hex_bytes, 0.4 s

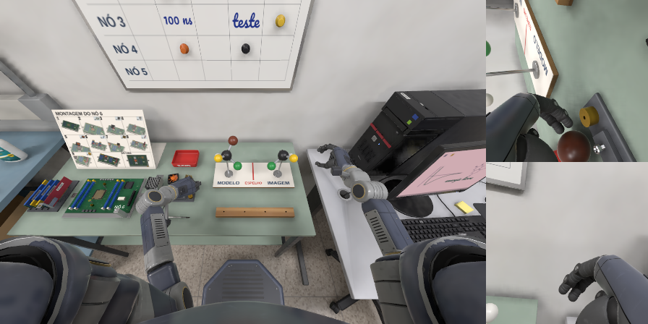R 326 535 434, -35 75 56, 33 -46 82, 41, tips 15 19 124, 24 75 126, 6 74 126, -10 40 66, -21 39 60. L -265 683 376, -31 70 64, -94 -14 -31, 57, tips 15 -11 124, 23 -83 125, 7 -83 125, -10 -41 66, -22 -39 60. Base. Head 0 53. Camera 1512, 0 80 61, 100 0 0

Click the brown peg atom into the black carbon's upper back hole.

80080080080080080093180080080080080080080080080080080080080080080080C7FA8168008008008687FE77C8008008688008008687FF800800800800800800800800800800800
